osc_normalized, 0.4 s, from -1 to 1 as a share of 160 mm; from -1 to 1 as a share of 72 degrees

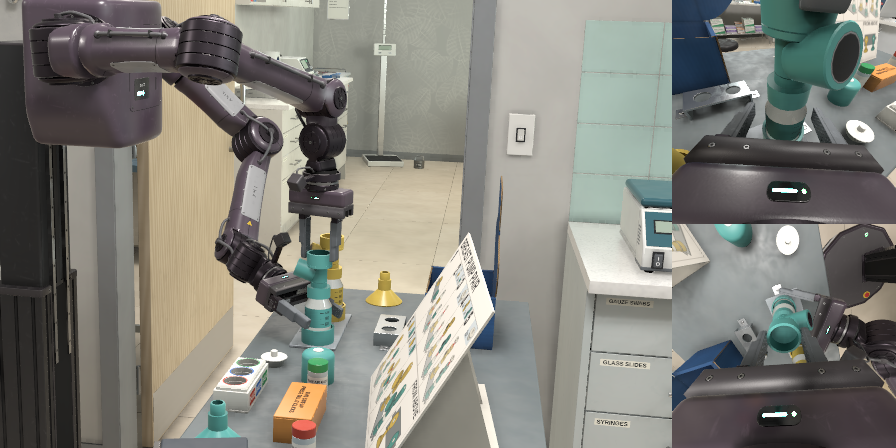R 500 -80 1037, 0 0 -100, -97 25 0, 47. L 505 -82 915, 82 -48 -31, -51 -86 0, 82. Base. Camera 809 -1736 1471, -16 96 -22, 98 17 3

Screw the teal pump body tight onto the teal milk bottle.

[0.002, -0.003, -0.002, 0.001, 0.001, -0.049, -0.36, 0.000, 0.000, 0.000, 0.000, 0.000, 0.000, -0.48, 0.000, 0.000, 0.000]
